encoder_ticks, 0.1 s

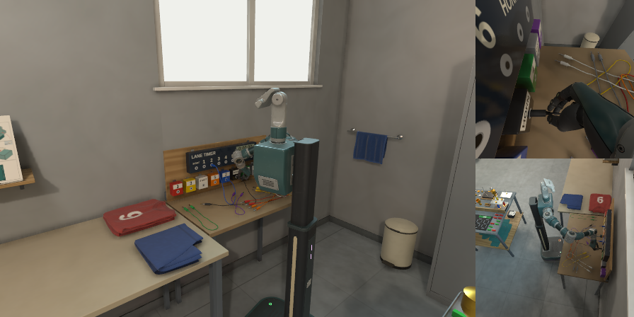R joints 95 55 -122 89 -118 78 -1, 577 -406 877, 51 -6 -86, -52 -81 -25, 4, tips 15 37 125, 24 56 126, 7 56 125, -10 40 66, -22 39 60. Torso joints 708. Base. Camera -601 1145 1556, 59 -76 -26, -79 -61 0
3124,2671,664,3061,711,2939,2033,4,15,37,125,24,56,126,7,56,125,-10,40,66,-22,39,60,708,0,0,2048

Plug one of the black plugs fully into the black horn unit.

3123,2669,665,3055,712,2938,2030,0,15,37,124,24,50,126,7,51,125,-10,40,66,-22,39,59,708,0,0,2048
